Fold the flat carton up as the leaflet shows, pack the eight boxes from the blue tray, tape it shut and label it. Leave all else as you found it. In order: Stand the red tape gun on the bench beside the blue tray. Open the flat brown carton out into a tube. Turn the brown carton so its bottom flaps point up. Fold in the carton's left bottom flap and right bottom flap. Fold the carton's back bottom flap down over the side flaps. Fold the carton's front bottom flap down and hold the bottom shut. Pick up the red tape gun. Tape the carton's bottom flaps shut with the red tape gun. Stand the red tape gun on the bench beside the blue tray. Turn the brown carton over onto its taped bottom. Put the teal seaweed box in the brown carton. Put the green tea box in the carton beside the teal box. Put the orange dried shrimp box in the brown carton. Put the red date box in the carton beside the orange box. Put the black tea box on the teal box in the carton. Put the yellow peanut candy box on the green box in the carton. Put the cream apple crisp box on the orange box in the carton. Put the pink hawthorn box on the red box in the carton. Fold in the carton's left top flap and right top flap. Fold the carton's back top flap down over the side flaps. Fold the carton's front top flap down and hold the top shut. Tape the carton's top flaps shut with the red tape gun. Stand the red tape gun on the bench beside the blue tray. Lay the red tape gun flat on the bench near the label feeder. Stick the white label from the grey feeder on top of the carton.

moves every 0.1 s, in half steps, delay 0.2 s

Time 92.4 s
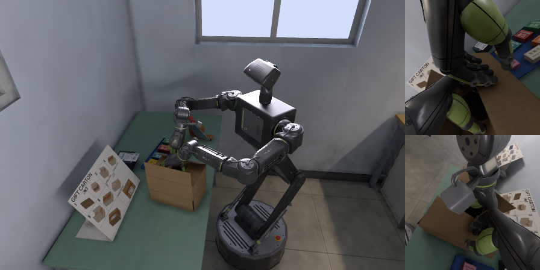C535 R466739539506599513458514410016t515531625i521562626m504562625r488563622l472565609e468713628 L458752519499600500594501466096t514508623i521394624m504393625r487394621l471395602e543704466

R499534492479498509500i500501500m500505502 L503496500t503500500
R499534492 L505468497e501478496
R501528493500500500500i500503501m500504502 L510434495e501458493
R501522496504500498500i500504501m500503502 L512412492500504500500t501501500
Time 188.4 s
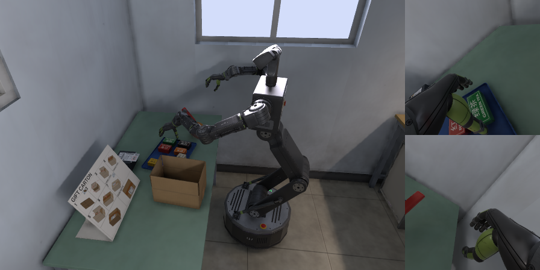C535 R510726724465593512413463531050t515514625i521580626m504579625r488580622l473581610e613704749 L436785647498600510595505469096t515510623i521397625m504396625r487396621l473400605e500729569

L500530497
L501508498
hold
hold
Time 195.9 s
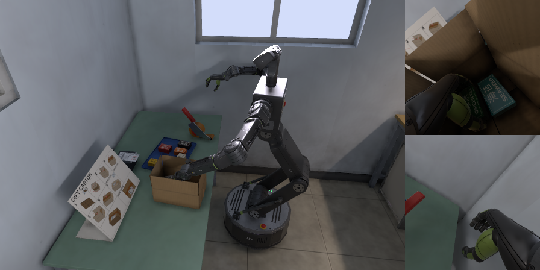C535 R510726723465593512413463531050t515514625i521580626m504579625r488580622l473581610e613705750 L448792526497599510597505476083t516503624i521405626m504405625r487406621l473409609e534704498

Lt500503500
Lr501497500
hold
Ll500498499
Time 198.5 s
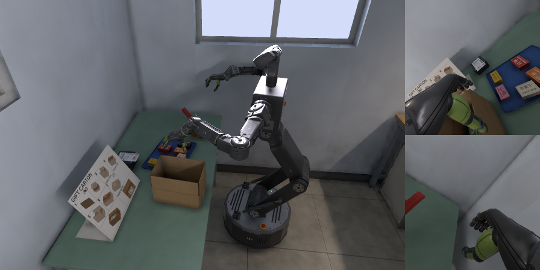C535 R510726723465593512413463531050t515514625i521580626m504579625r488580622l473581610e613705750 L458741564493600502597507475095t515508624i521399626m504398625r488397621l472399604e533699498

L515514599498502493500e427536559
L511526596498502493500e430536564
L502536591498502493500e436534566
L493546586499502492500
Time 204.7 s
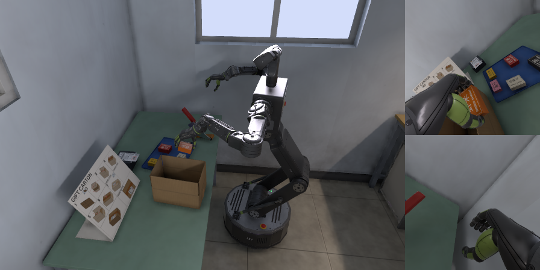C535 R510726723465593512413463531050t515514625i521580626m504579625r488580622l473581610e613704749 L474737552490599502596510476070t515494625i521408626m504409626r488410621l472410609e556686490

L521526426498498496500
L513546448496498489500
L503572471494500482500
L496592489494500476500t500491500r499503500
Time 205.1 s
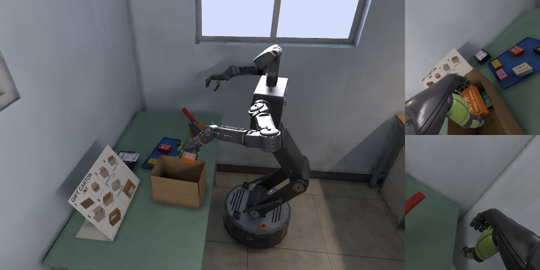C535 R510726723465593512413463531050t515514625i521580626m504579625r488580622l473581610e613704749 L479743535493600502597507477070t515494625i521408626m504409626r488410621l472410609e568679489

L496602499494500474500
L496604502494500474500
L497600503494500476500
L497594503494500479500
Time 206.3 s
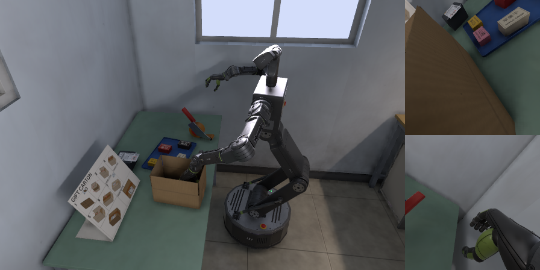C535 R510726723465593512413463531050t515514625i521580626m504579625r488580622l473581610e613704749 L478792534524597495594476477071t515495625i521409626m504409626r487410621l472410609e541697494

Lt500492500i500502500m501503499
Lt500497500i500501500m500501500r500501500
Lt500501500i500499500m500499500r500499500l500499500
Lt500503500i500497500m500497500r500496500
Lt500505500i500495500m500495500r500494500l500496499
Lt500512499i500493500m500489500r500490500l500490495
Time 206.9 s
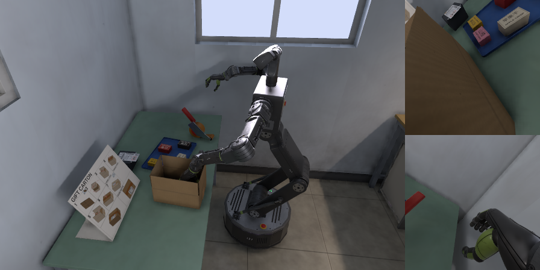C535 R510726723465593512413463531050t515514625i521580626m504579625r488580622l473581610e613704749 L478792534523597495594476477073t515496625i521408626m504408625r487410621l472409609e541697494

Lt500510500i500494500m500492500r500491500l500491496
Li500496500l500492496
Ll499496498
hold
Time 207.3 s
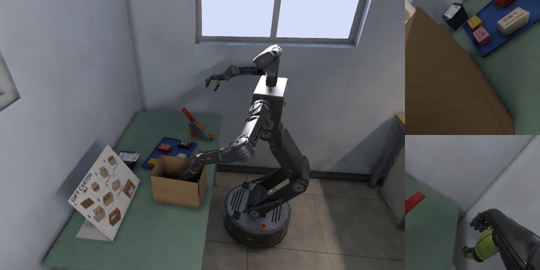C535 R510726723465593512413463531050t515514625i521580626m504579625r488580622l473581610e613704749 L479792534524597495594476477093t515507624i521400626m504399625r487399621l473402606e541697494

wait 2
L501496498
hold
L502490501
L502460501
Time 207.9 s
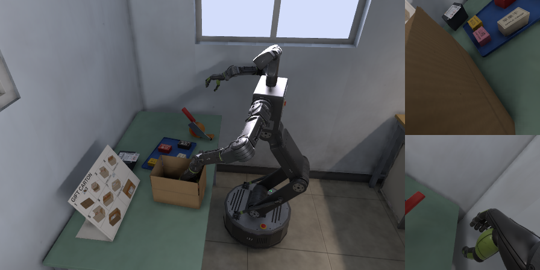C535 R510726723465593512413463531050t515514625i521580626m504579625r488580622l473581610e613704749 L478792534524597495594476477094t515508624i521399626m504399625r487398621l472401605e541697494

L502424501500500503500
L503402500501500508500
L506396500503500515500e554460486
L507392498506500524500e570460486
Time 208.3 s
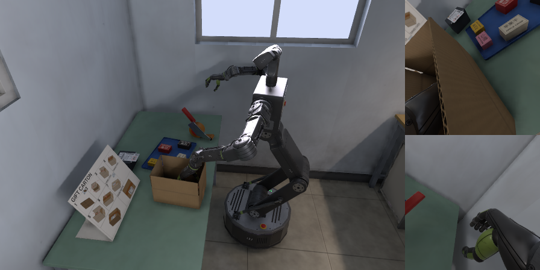C535 R510726723465593512413463531050t515514625i521580626m504579625r488580622l473581610e613704749 L478781534522597495595477477094t515508624i521399626m504399625r487398621l472401605e547691492

L507392498508500528500
L504394501507500529500
L499400507506500526500
L489418522506500521500
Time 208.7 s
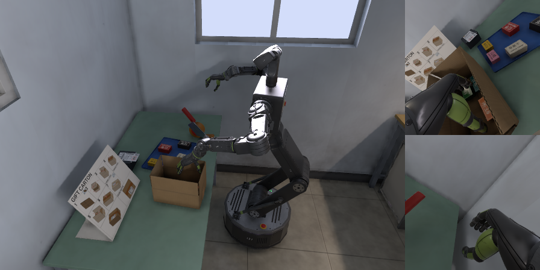C535 R510726723465593512413463531050t515514625i521580626m504579625r488580622l473581610e613705750 L479758534504600499597496477094t515508624i521399626m504399625r487398621l472401605e562682489

L475440539504502514500
L458466559503502505500
L447484575503502497500
L439496584502504494500
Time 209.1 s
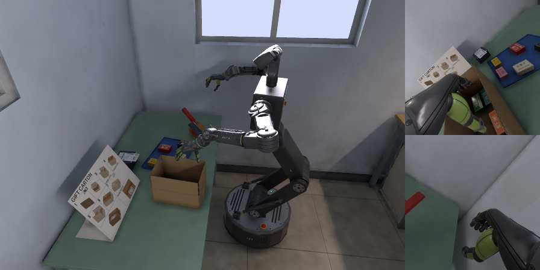C535 R510726723465593512413463531050t515514625i521580626m504579625r488580622l473581610e613705750 L475742540490599503596511476094t515508624i521399626m504399625r487398621l472401605e561683489

L438500589501504493500
L441504591501502493500
L444510591501502493500
L448518589501504493500
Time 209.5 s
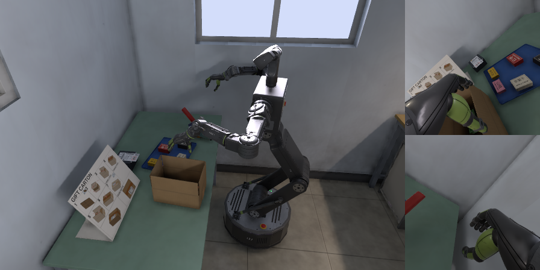C535 R510726723465593512413463531050t515514625i521580626m504579625r488580622l473581610e613705750 L462742559495600504596506474094t515508624i521399626m504399625r487398621l472401605e537696496

L452522590501504493500e410538566
L456528592500502494500e419534570
L461534590500502494500
L462542588501502496500
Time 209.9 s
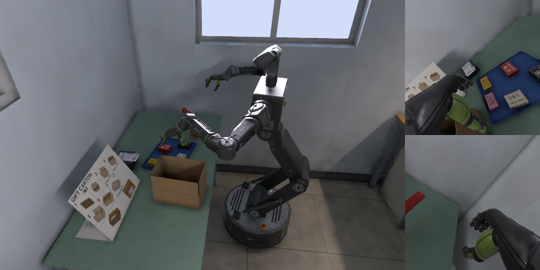C535 R510726723465593512413463531050t515514625i521580626m504579625r488580622l473581610e613704750 L451746579501600505596500471094t515508624i521399626m504399625r487398621l472401605e517706511

L462542588501502496500
L463542590501502496500
L463542590500502494500
L463542590500504494500
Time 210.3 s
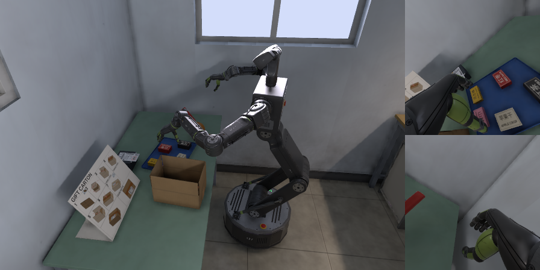C535 R510726723465593512413463531050t515514625i521580626m504579625r488580622l473581610e613704750 L442755599506600505595496470094t515508624i521399626m504399625r487398621l472401605e505713529

L463542590501504496500
L464544585501502496500
L467550577501502496500e479510595
L477568552
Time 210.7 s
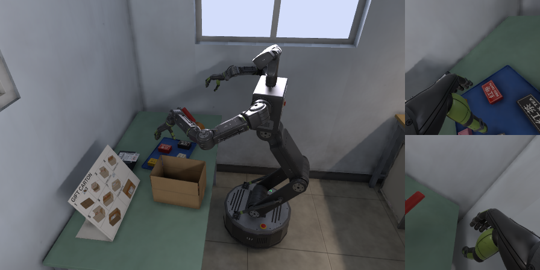C535 R510726724465593512413463531050t515514625i521580626m504579625r488580622l473581610e613704749 L434765619511599504594491468094t515508624i521399626m504399625r487398621l472401605e498718550

L491578523
L499554504
L500518497
hold
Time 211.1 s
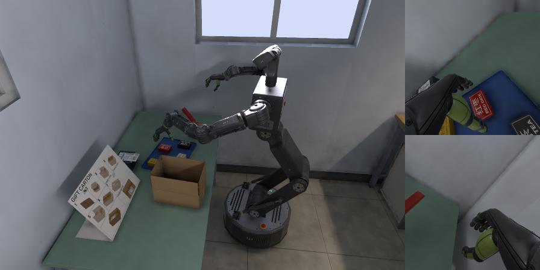C535 R510726724465593512413463531050t515514625i521580626m504579625r488580622l473581610e613704750 L430780629513599504594489467094t515508624i521399626m504399625r487398621l472401605e498722562

hold
L501524496t500501500i500499500m500499500r500499500l500497499
L502552494501502498500
L504562495
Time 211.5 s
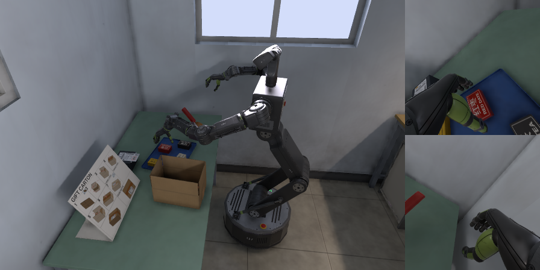C535 R510726724465593512413463531050t515514625i521580626m504579625r488580622l473581610e613704750 L430781629512599505594490467094t515508624i521399626m504399625r487398621l472401605e498723562

L501552496
L503532497
hold
L503500497
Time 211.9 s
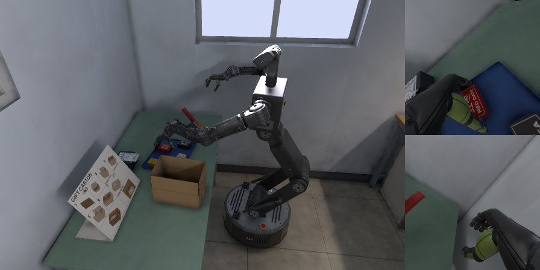C535 R510726724465593512413463531050t515514625i521580626m504579625r488580622l473581610e613704750 L430794629514599505593489466095t515509624i521399626m504398625r487397621l472398604e500728565

Lm501500500
Lt500494500i500502500m501506500r500507500l500501501
Lt500488500i500509499m500512500r500513500l500506503
Lt500488500i500508499m500512500r500513500l500507503
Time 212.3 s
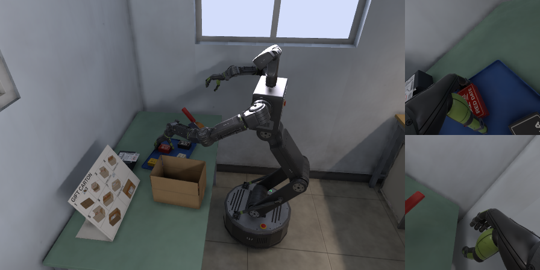C535 R510726724465593512413463531050t515514625i521580626m504579625r488580622l473581610e613704749 L430794629513599505593489466093t515508624i521400626m504398625r487398621l472398604e500728565

Lt499500500i500495498m500499500r500501500l500504502
Lt500498501i500493500m500496500
Lt500493502i500497501m500497500r501496500
Lt500486501i500508501m500505500r501502500l500502501
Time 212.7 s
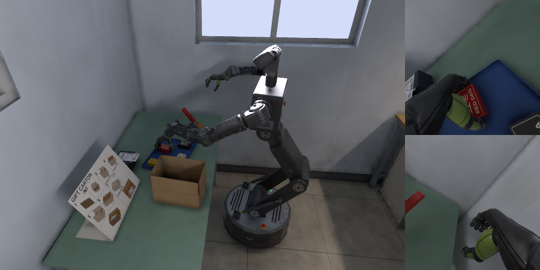C535 R510726724465593512413463531050t515514625i521580626m504579625r488580622l473581610e613704750 L430794629513599505593489466084t515502625i521400625m504405625r487406621l473405607e500728565

Lr500502500
Lt500491500i500504500
Lm500506500r500503501
L503490497
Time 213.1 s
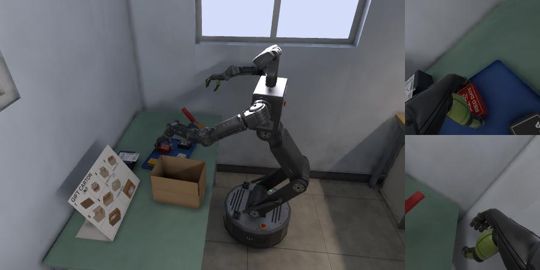C535 R510726724465593512413463531050t515514625i521580626m504579625r488580622l473581610e613704750 L430794629513599505593489466076t516496625i521404626m504405625r487405621l473407608e500728565

L503452497
L502412491t499491500r500502500e487462468
L510404472500500503500
L523418448499498504500
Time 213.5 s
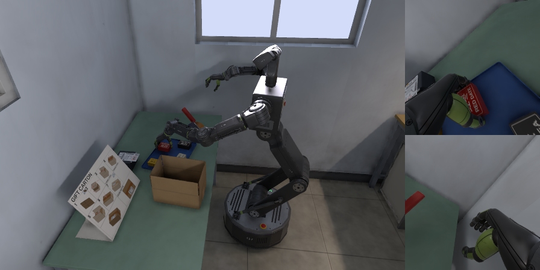C535 R510726724465593512413463531050t515514625i521580626m504579625r488580622l473581610e613704750 L430785628513599505593489466076t516496625i521404626m504406625r487406622l473407608e498724561

L533430431499498504500i500504500l500501500
L536436420500498506500
L537440416502498504500
L536440415500498503500
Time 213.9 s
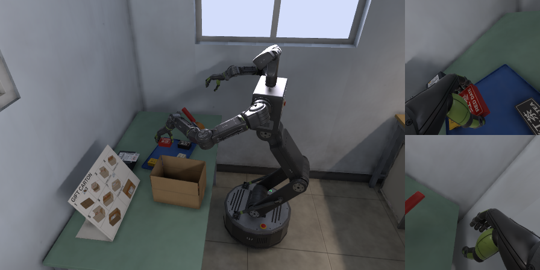C535 R510726724465593512413463531050t515514625i521580626m504579625r488580622l473581610e614704750 L436769614509600505594493468075t515496625i521405626m504406625r487406622l473408608e501719542

L537440416499498504500
L537440416500498506500
L537440416500498506500e546458421
L537440416499498504500e550460429
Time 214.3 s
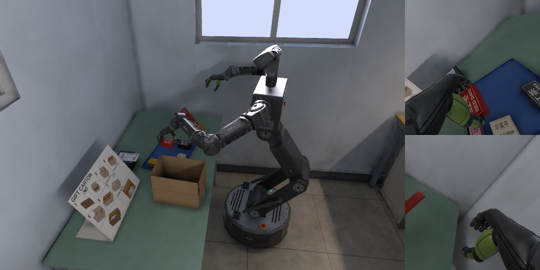C535 R510726723465593512413463531050t515514625i521580626m504579625r488580622l473581610e613704749 L443757596504600505595497469075t515496625i521405625m504406625r487406622l473408608e509713523

L538442415499496504500e556464434
L538448415499496504500e564462434
L540456413500498506500
L539462410500498506500
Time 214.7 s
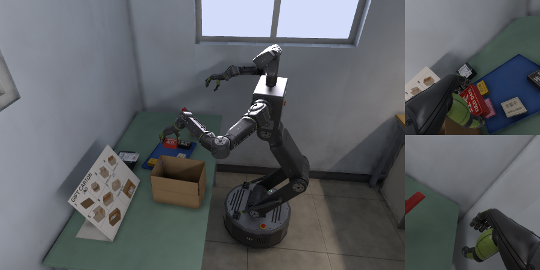C535 R510726723465593512413463531050t515514625i521580626m504579625r488580622l473581610e613704749 L451745577500600505596501472075t515496625i521405625m504406625r487406622l473408608e521704507

L542470407498498506500
L543478406498498506500
L545484404500498506500e597452459
L543490403500498506500e600454469
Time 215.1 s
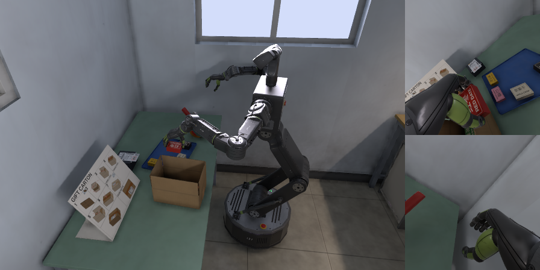C535 R510726723465593512413463531050t515514625i521580626m504579625r488580622l473581610e613704749 L459738557495600504596506473075t515496625i521405625m504406625r487406622l473408608e540694495

L544490401499498507500
L543490403498498506500
L542498407499496504500
L538506415
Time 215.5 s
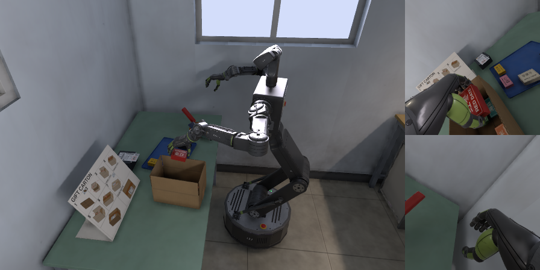C535 R510726723465593512413463531050t515514625i521580626m504579625r488580622l473581610e613705750 L468737536490599504596510475075t515496625i521405625m504406625r487406622l473408608e561683489

L530526431500498494500
L521546450499498489500
L509572474498498480500t499490500i500504501m500506500l500501501
L499592489498500475500
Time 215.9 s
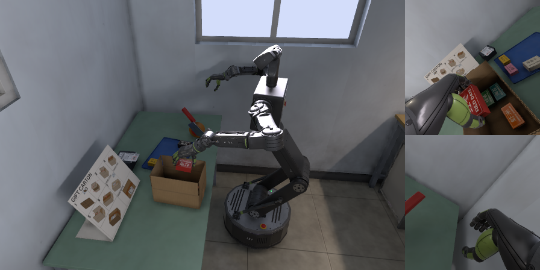C535 R510726723465593512413463531050t515514625i521580626m504579625r488580622l473581610e613705750 L475743520493600504597508477075t515496625i521405625m504406625r487406622l473408608e571679490

L496602499499500473500
L496604502501500472500
L496600502499500473500
L499594502500500479500
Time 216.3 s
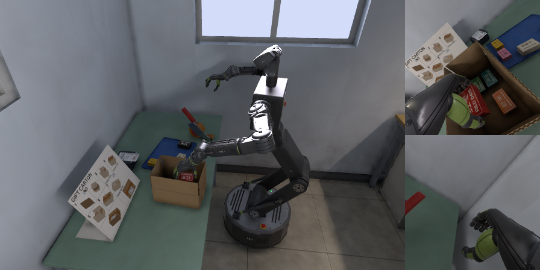C535 R510726723465593512413463531050t515514625i521580626m504579625r488580622l473581610e613705750 L475764519513599504596488477075t515496625i521405626m504406625r487407622l473409609e558684490

L502582501499500486500
L502572501498500493500
L499564502
L502556501
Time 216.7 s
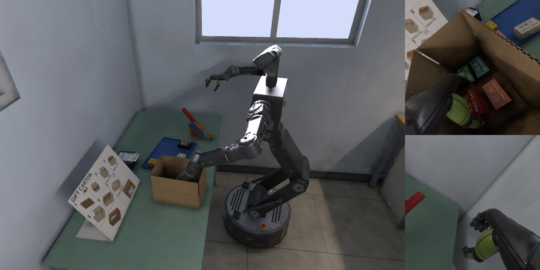C535 R510726723465593512413463531050t515514625i521580626m504579625r488580622l473581610e613705750 L475783519525597503594476477075t515496625i521405626m504406625r487406622l473409609e547692492

L502532501500500500500
hold
hold
hold
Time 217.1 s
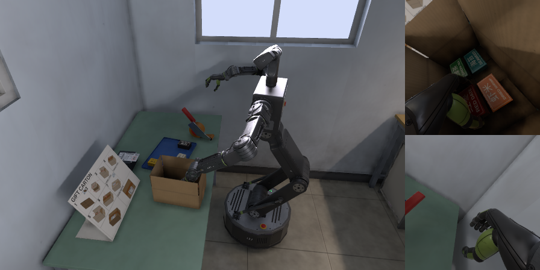C535 R510726723465593512413463531050t515514625i521580626m504579625r488580622l473581610e613705750 L475791519526597503594476477075t515497625i521406626m504407625r487407622l473409609e544695493

L500500500t501491500i500502500m500503500r500501500
Lt500497500i500501500m500501500
Lt500501500i500499500m500499500r500499500l500499500
Lt499503500i500497500m500497500r500496500l500497499
Lt500505500i500495500m500495500r500494500l500495498
Lt500511499i500493499m500488500r500491500l499489495
Lt500510499m500488500r500492500l500492496
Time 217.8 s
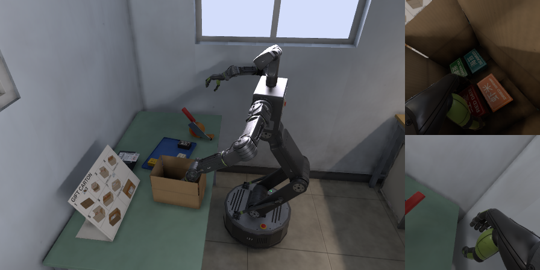C535 R510726723465593512413463531050t515514625i521580626m504579625r488580622l473581610e613705750 L475791519525597503594476477080t515500625i521403626m504405625r487405622l473408608e544695493

Lm500492500l499493497
Lt500502500i500498500m500499500
Lm500502500
hold
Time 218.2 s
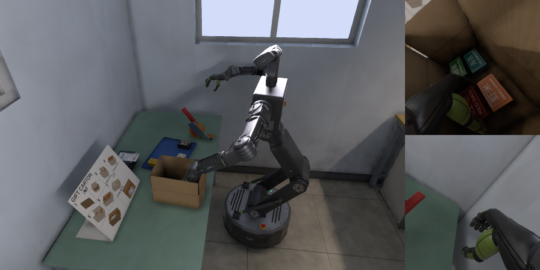C535 R510726723465593512413463531050t515514625i521580626m504579625r488580622l473581610e613705750 L475792519526597503594476477096t515510624i521397625m504394625r487396622l472398603e543695493

hold
Lm500501500
hold
L503490500
L503460500
L502426501500500503500
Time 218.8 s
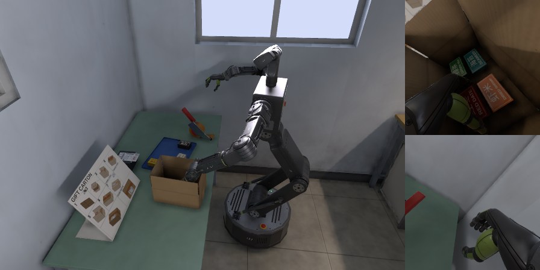C535 R510726723465593512413463531050t515514625i521580626m504579625r488580622l473581610e613705750 L475791519526597503594476477096t515510624i521396625m504396625r487396622l472398604e544695493

L504406501501500508500
L506400500500500516500e556466487
L506396500499500523500
L507394501501500527500
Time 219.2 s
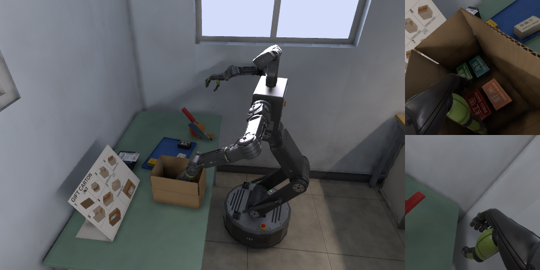C535 R510726723465593512413463531050t515514625i521580626m504579625r488580622l473581610e613705750 L475776519521598503595480477096t515510624i521396625m504396625r487396622l472398604e553688491

L506396502501500530500
L505400507501500530500
L500414521501500524500
L495434537500502518500
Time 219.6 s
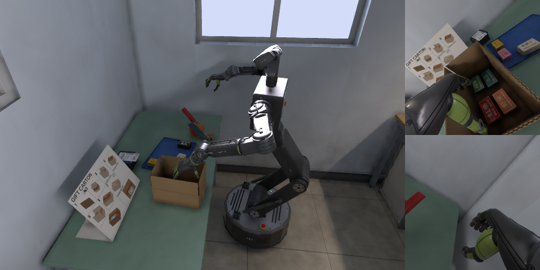C535 R510726723465593512413463531050t515514625i521580626m504579625r488580622l473581610e613704750 L475753519500600503597501477096t515510624i521396625m504396625r487396622l472398604e568680489

L487458562501502511500
L481478581500502506500e469520497
L478492594
L477496601500502500500
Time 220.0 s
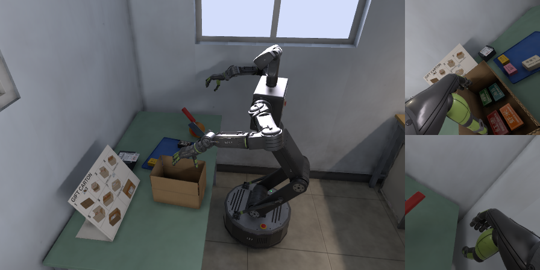C535 R510726723465593512413463531050t515514625i521580626m504579625r488580622l473581610e613705750 L473741529488599504596513476096t515510624i521396625m504396625r487396622l472398604e567680489

L477500604
L477500604500502497500
L477500604
L476500603
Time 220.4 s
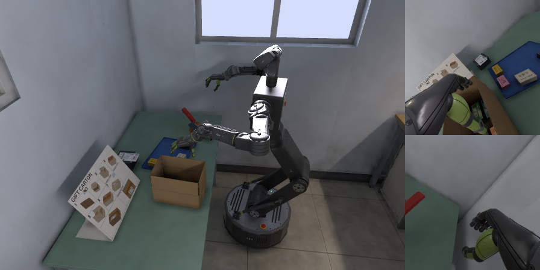C535 R510726723465593512413463531050t515514625i521580626m504579625r488580622l473581610e613705750 L468741551488599503596512475096t515510624i521396625m504396625r487396622l472398604e550689491

L477500601500502500500
L479500602501504498500
L481502602e410538560
L483506601498502499500
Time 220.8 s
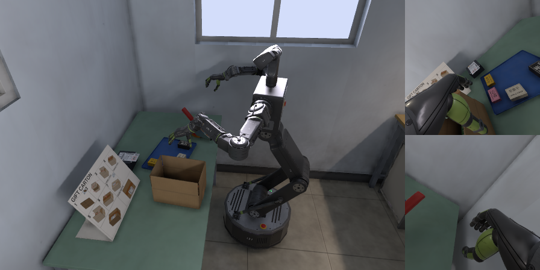C535 R510726723465593512413463531050t515514625i521580626m504579625r488580622l473581610e613705750 L463741573489599503596511473096t515510624i521396625m504396625r487396622l472398604e529700501

L487512596498502499500
L494522594500504497500
L499532591
L503542589498504499500
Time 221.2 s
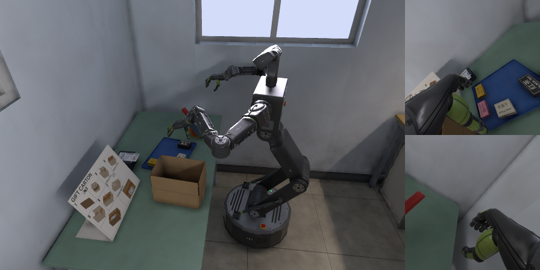C535 R510726723465593512413463531050t515514625i521580626m504579625r488580622l473581610e613705750 L460743595491600503595509471096t515510624i521396625m504396625r487396622l472398604e512708516

L507548587498504499500
L510552587500504497500
L510556587500504497500e471532578
L510556584
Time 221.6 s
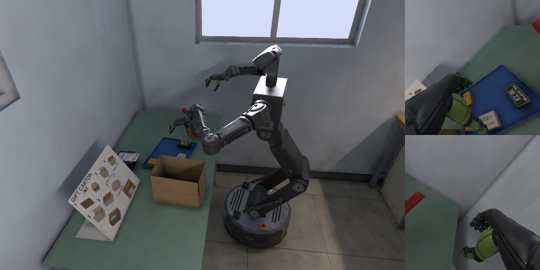C535 R510726723465593512413463531050t515514625i521580626m504579625r488580622l473581610e613705750 L461753615493600502595508469096t515510624i521396625m504396625r487396622l472398604e504716533

L510556582501504498500
L509560573500504497500
L507572548
L505582522
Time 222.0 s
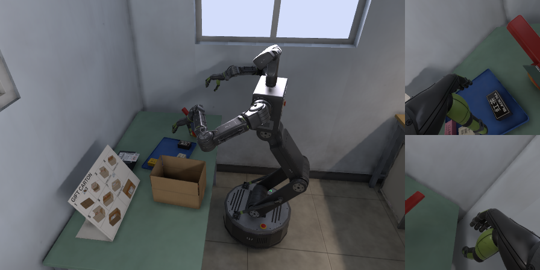C535 R510726724465593512413463531050t515514625i521580626m504579625r488580622l473581610e613704750 L463766633495600502594505466096t515510624i521396625m504396625r487396622l472398604e500724549

L502554504e508520506
L501516496
L501498496
hold
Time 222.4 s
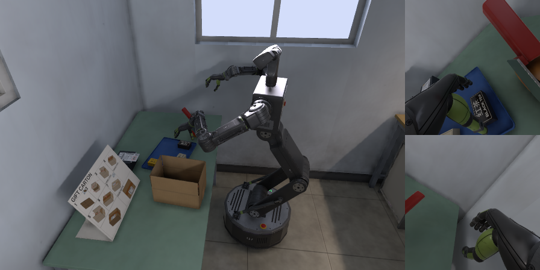C535 R510726724465593512413463531050t515514625i521580626m504579625r488580622l473581610e613704750 L463779638495600502594505466096t515510624i521396625m504396625r487396622l472398604e502728553

L501502498t500499500i500501500m500501500r500501500l500499500
L501524496
L504550493
L504560493
